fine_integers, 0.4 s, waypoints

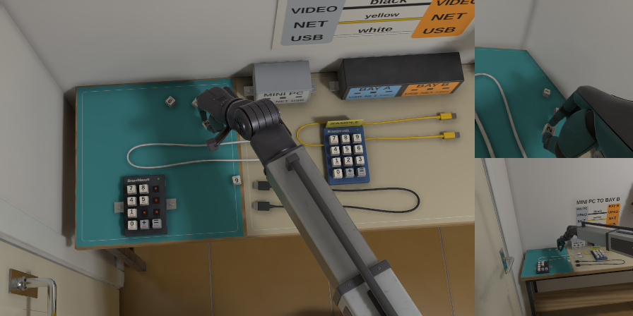R 834 180 43, -6 16 -99, 97 23 -2, 0, tips 15 35 122, 16 62 122, 7 32 72, -8 29 66, -17 31 57. Base. Camera 384 285 1340, 26 -10 -96, -34 -94 1
83373,18044,4302,-18549,-23495,-1409,0,1529,3496,12158,1610,6207,12216,736,3174,7197,-783,2855,6580,-1676,3107,5723,0,0,0

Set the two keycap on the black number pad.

81075,20853,5865,-21965,-20286,-1373,0,1658,4647,11772,1788,5164,11979,728,3180,7089,-790,2851,6406,-1652,3104,5713,-4,1,4
